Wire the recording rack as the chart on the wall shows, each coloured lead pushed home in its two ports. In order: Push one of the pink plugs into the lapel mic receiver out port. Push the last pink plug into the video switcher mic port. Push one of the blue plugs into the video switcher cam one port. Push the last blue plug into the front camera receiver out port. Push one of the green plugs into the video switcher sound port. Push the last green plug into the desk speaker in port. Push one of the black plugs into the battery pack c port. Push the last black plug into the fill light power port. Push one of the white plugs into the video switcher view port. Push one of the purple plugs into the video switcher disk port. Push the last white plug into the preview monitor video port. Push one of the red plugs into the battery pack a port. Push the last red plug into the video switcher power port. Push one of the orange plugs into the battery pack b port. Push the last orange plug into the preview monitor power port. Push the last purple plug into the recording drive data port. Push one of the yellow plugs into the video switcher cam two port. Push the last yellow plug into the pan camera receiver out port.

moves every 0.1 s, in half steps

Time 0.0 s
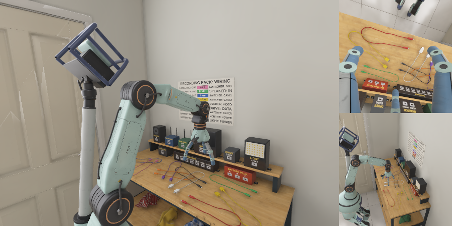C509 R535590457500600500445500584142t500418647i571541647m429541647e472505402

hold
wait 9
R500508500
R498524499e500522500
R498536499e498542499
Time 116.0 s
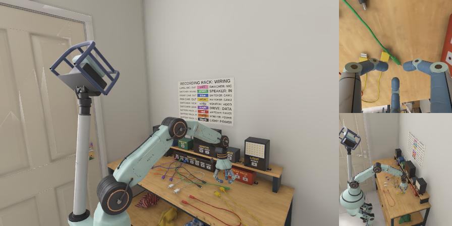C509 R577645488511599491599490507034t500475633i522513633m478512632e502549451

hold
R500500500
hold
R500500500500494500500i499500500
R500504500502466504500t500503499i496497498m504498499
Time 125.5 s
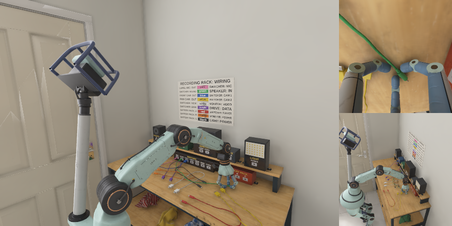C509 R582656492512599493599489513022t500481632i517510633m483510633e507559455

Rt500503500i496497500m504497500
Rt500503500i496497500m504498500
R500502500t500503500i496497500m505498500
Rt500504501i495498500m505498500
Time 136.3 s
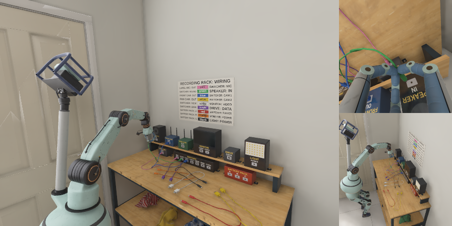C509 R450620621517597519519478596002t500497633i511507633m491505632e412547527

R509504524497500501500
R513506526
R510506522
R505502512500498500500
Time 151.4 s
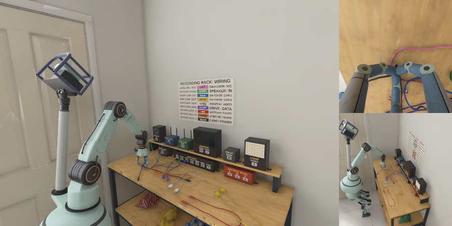C509 R440652568500600500593500536000t500493632i508504632m494504632e414530508

R489530528
R494516515
hold
hold
hold
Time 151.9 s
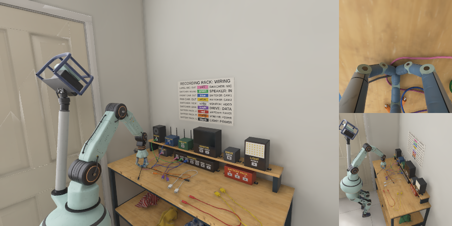C509 R439655570500600500593500536000t500493632i508504632m494504631e414533512

Rt500506496i490494493m507495494
Rt500495501i501501501m497501502
Rt500480507i517510507m480511508
Rt500470509i525515508m473515509
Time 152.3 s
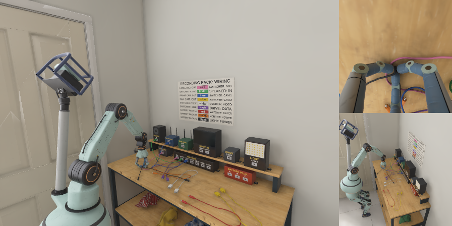C509 R439655571500600500593500536018t500482636i515509636m487508635e414533512

Rt500474506i524514507m474515507
Rt500478503i514508503m476514505
Rt500481501i509505501m479512504
Rt500485500i506504501m481511504
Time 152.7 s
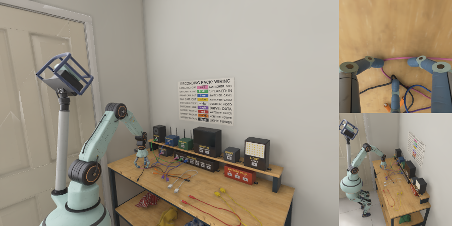C509 R439654571500600500593499536060t500460638i533519640m469518638e414533512

Rt500490499i505503501m483510504
Rt500503501i504502501m484508504
Rt500507502m485507504
hold
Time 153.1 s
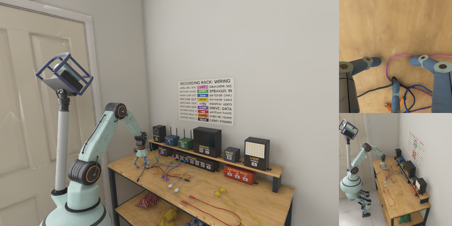C509 R438654571501600500593499536065t500460639i536521641m466521639e414532512

Rm486506504
Rt500500502
Ri500500501m486505505
R502508497m487505505
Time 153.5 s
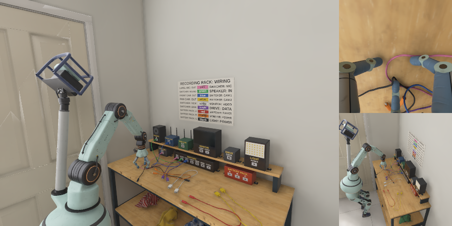C509 R438654571501600500593499536065t500461641i537521641m465521640e413532512

R502508497i498499500
R502506497
Ri498499499
R502506497t500500499m488505503
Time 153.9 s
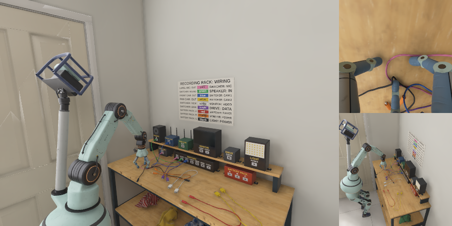C509 R439654571501600500593499536064t500461642i535520641m464521642e413532512

R502504497m489504503
R501502498
R499502497m491504502
Rm493503501
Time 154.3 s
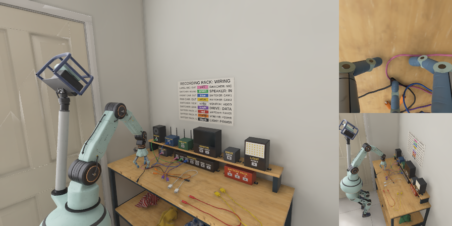C509 R439653571501600500593499536067t500461641i534520641m461522643e413532511

R502502497m495502500
R501500498m497501500
R501498498m498501500
R500492500m501500499
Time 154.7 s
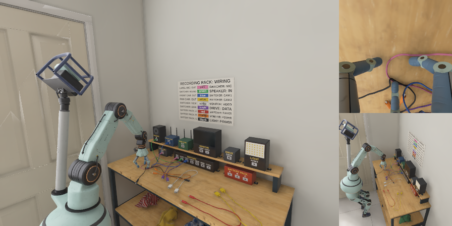C509 R439652571500600500593500536068t500461641i534520641m458523643e413532511

R500486500m505498498
R500476500m507497498
R500474500
Rm504498499
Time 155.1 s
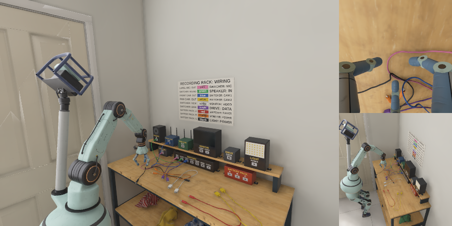C509 R439648571500600500593500536064t500461641i534520641m465520641e413530509

hold
hold
R500500500
R500496496500504500500t500503498i492495492m508496492
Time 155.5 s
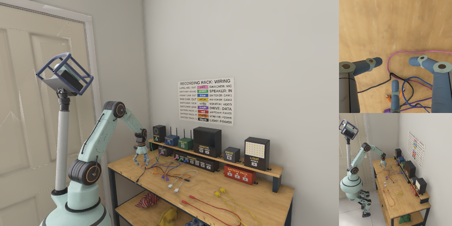C509 R439648571500600500594500535062t500461641i534520641m466519640e412530509

R500484484498516499500t500512492i489494492m511494492
R498474467498532496500i490494493m510494493
R497480441498554496500i498499498m502499498
R496490422496570495500t500503498i497498499m503498499
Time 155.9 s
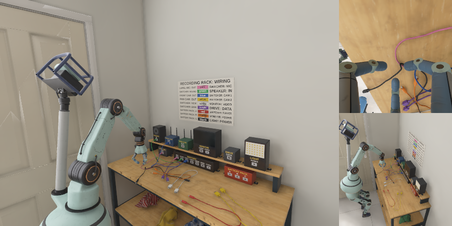C509 R438644561502600498600498505039t500473633i524514633m476514633e411525503

R498498418494578494500t500502500m502499500
R498502423491580495500t500494504i496498499m504498499
R499504426491580495500t500497501i499499500m501499500
R500504424492580498500t500502499
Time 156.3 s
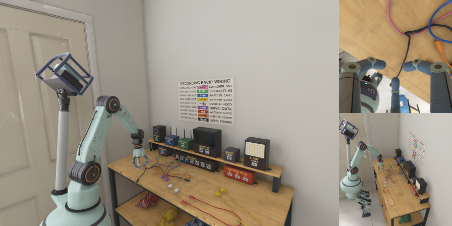C509 R438644543503600492585493447037t500470635i522512632m479512632e409520495

R498504418491580500500
R500504419491574500500
R498504430493558501500
R497502448496540500500
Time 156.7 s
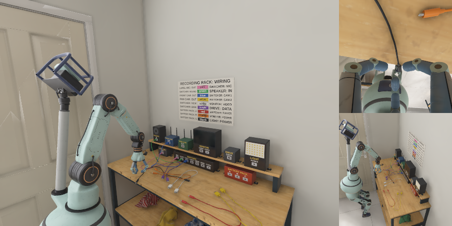C509 R437645527497599487549490413034t500474633i522512633m478512632e408517488

R500500472
R500500491497504501500
hold
R499500502500500500500
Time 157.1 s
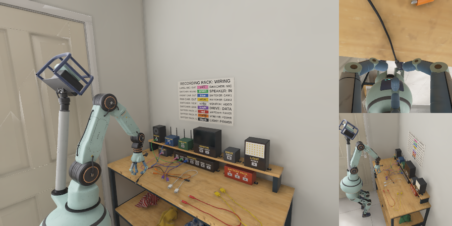C509 R437645524496599486544489411034t500474633i522512633m478512632e408517487

hold
R500500500
R501494505
R502470517
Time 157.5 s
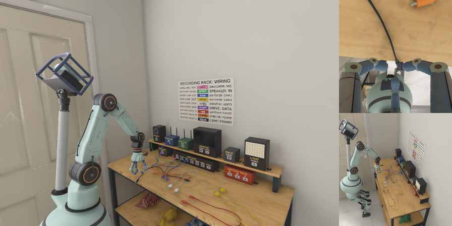C509 R437644525496599486544489411034t500474633i522512633m478512632e408517486

R500450528
R500450528
R500462521
R500480512
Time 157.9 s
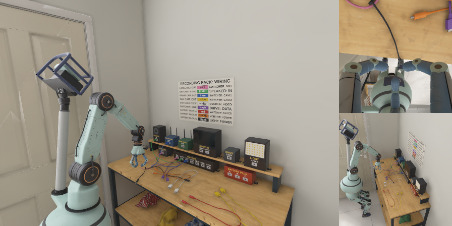C509 R437634531497599486544489411034t500474633i522512633m478512632e405515484

hold
hold
R500518491503506499500t500502500i499500500m501500500
R498536483504512500500t500502499i497499499m503499499
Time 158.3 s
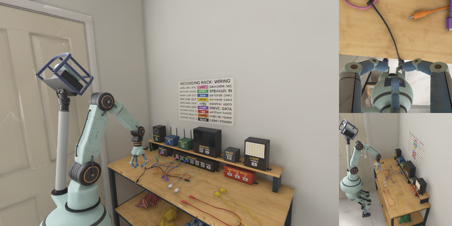C509 R437637529496599488541490409033t500475633i521512632m479512632e405515484

R498542478504518500500t500500499i499500500m501500500
R498542478505520499500t500503498i496497498m504498498
R499542481508520498500t500501500i500500501m500500501
R498542483508518498500
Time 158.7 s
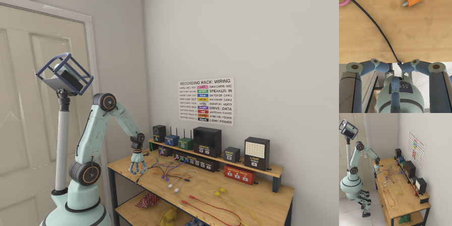C509 R437646525495600493528495404028t500477632i519511632m481511632e407516485

R500540488505514499500t500499501m498501501
R499536493503512499500i501501500
R499530497503506499500
R499526497
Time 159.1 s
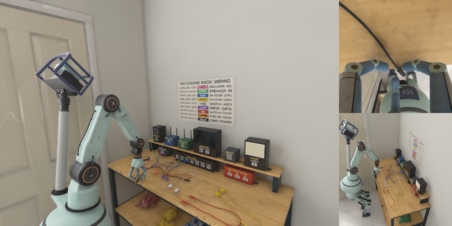C509 R437654524495600496521497402031t500476632i520512633m480512633e410518488

R500520500
R500516500
R500510500
hold
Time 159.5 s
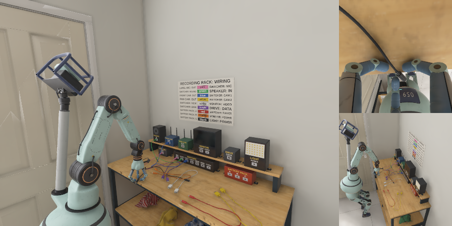C509 R437657524496600496521497402031t500477632i520512632m480512633e412520491

R500500500
hold
Rt500505500i496498500m504498500
hold
Ri496498500m504498500
Rt500503500i496497500m504497500
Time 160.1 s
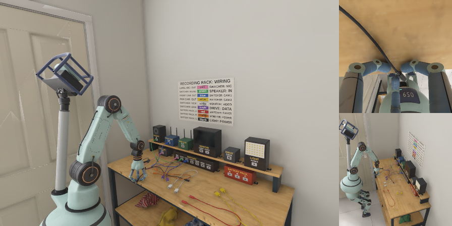C509 R437657524496600496521497402023t500481632i517510632m483510633e412520491

Rt500503500i496497500m504497500
Rt500503500m504497500
Rt500504500i496498500m505498500
Rt500504500i496498500m505498500
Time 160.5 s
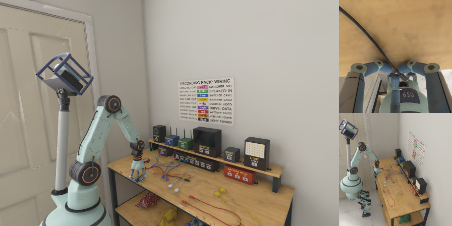C509 R437657524495600496521497402014t500485632i513507632m487507633e412520491

Rt500504500i500501500m500500499
Rt500504500i501501500m500501499
Rt500504500
Rt500504500
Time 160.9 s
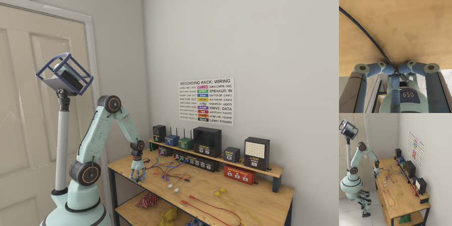C509 R437656524496600496521497402011t500490632i513508633m487507633e412520491

Rt500505500
Rt500505500
Rt500505500
Rt500505500
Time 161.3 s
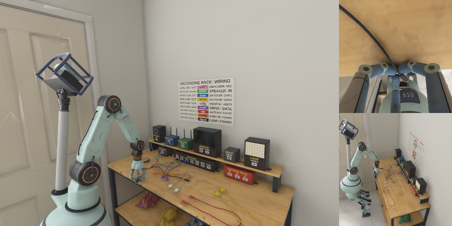C509 R437656524496600496521497402008t500495633i514508633m488508633e412520490

hold
Rt500503497i495496497m505497497
Rt500506495i490494494m509494494
Rt500508493i488492491m511493492
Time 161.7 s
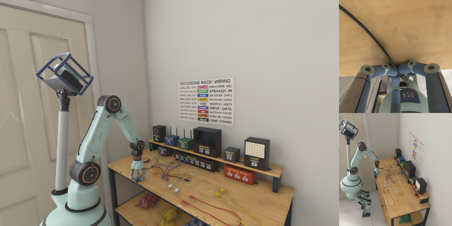C509 R437657524496600496521497402003t500497632i512508632m490506631e412520491

R500498500t500505496i492494495m506496496
R500486500m505497497
R500472500
R500458500
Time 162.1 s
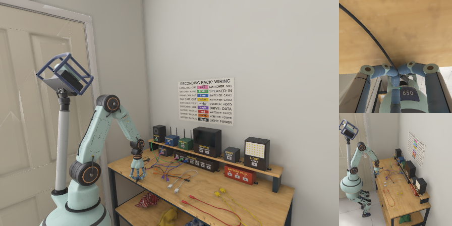C509 R437653524496600496521497402002t500497632i511508632m491505631e410518488

R500450500t500503498i496496497m503498499
R500468500t500504497i494496496m504498498
R500490500t500505497i493495496m505497497
Rt500505496i492495495
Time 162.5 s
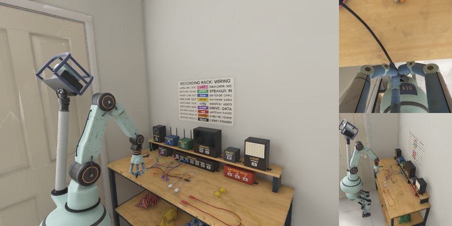C509 R437646524496600496521497402002t500497632i512508632m491505631e407516484

hold
R500498500t500507495i491494494m507496495
R505482503498488499500t500509494i488492492m510494493
R509464508498472499500t500509493i488492491
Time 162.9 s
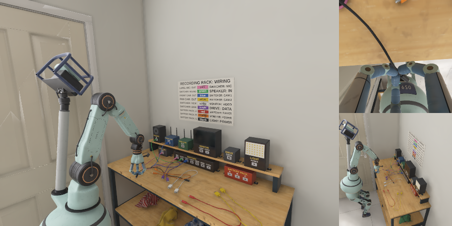C509 R437645524496600495524497403001t500498632i511508632m492505631e406515483

R516448512497460498500m510494492
R523436513498452496500t500509493i488492491
R524430514498448496500i487491490m511493491
R526428515495446497500t500511492i486490489m512492490
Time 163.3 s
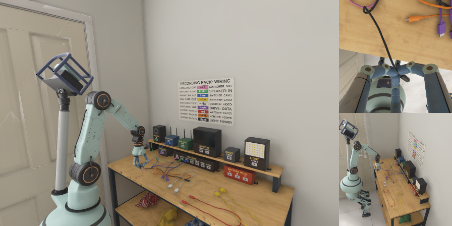C509 R442631527500600493556494417001t500498632i510508632m492505631e402513478

R531428515491448495500t500512490i484490487m514492488
R533430514491454492500t500513490i484489487m515491488
R534432513491456492500
R536432514489458491500
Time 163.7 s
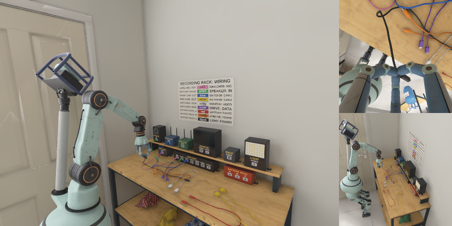C509 R449615530509599488582486444000t500498632i510507631m492505631e400512475

R538432515487458490500i484490487m515491487
R540434514488458489500
R541436512490458490500
R540436511489456491500
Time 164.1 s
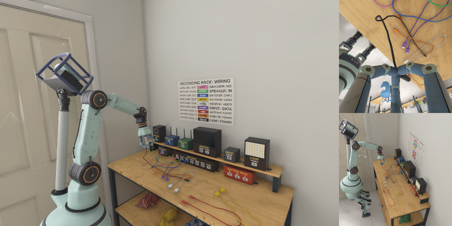C509 R458600532521597485594476475000t500498632i510507631m492505631e399512474

R541436509487458490500
R541434509488460489500
R540434507493462484500
R539434504496466482500
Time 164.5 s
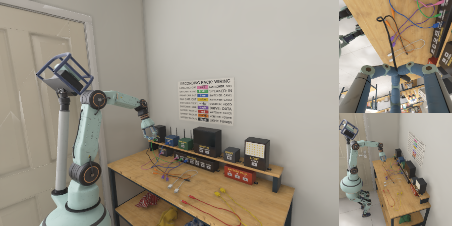C509 R468586534534593485594467507000t500498632i510507631m492505631e398511473

R539434504499468481500
R539434504499468481500
R537432503499468481500
R537434503499468481500
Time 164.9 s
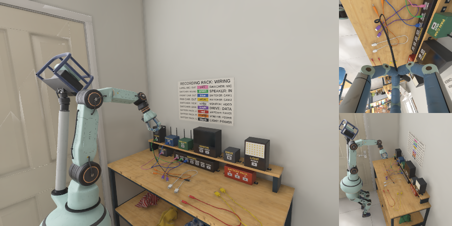C509 R476571535548587495584455530000t500498632i510507631m492505631e395510468

R538432501500468479500
R537434500499470481500
R537432500499468481500
R535430499497468480500
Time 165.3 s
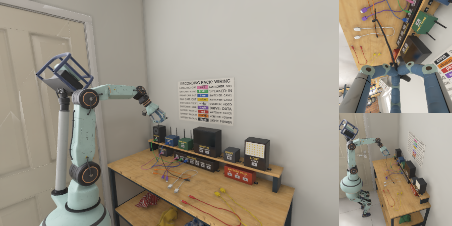C509 R485555536560580508567445549000t500498632i509507631m492505631e392509464

R531428499498468478500
R531428499500470479500
R529426498503476483500
R526426499504482484500
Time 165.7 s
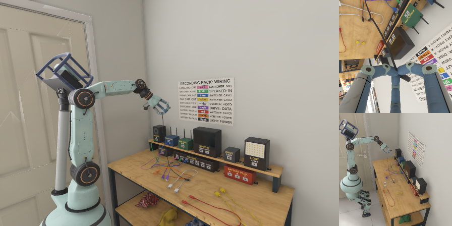C509 R492539536568571521547437562000t500498632i509507631m492505631e389509462

R522424498506486485500
R519424499506488485500
R517426498506490485500
R515424497508490486500
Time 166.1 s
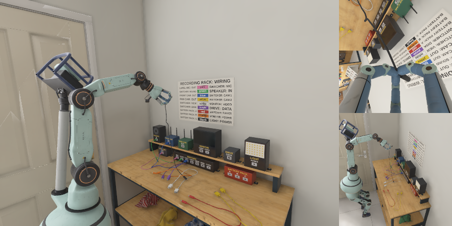C509 R497522536572562531533430563000t500498632i509507631m492505631e388509462

R513422498507490488500
R514422496505490487500
R513424498506490485500
R511422497508490486500
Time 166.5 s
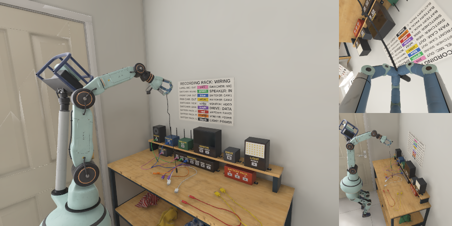C509 R500505535575553540521424562000t500498632i509507632m492505631e389509464

R511422497508490486500
R514424496506490485500
R513430498505492487500
R510444499506494490500
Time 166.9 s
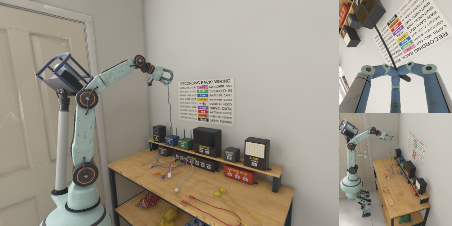C509 R502488535577544547509420559000t500498632i509507631m492505631e393510467

R505466499504496493500
hold
hold
hold
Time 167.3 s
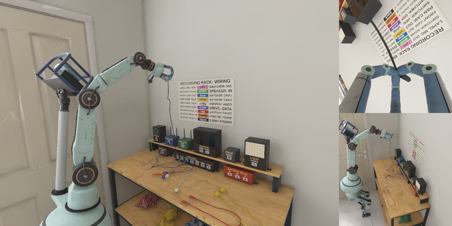C509 R503484535577541549506419558000t500498632i509507631m492505631e395510468

hold
hold
hold
Rt500512490i484489487
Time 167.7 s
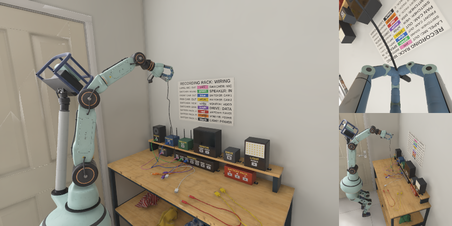C509 R503484535577541549506419558000t500499632i509507631m493504631e395510468

B500497500
B500494500
B500491500
B500487500
